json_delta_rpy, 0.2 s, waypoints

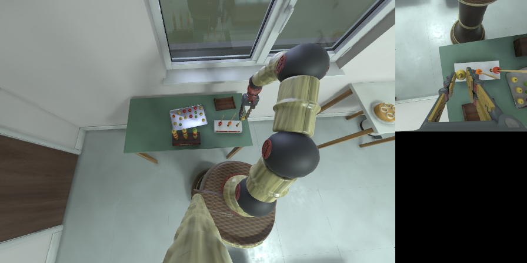R 537 -33 200, -27 -4 -96, -14 99 0, 28. Base. Camera 34 201 1083, 35 6 -93, 18 -98 0

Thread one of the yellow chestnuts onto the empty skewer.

{"arm": {"position": {"x": 1.5, "y": 3.2, "z": -46.9}, "rotation": {"roll": 0.1, "pitch": -0.5, "yaw": 0.1}, "grip": 0.18}}
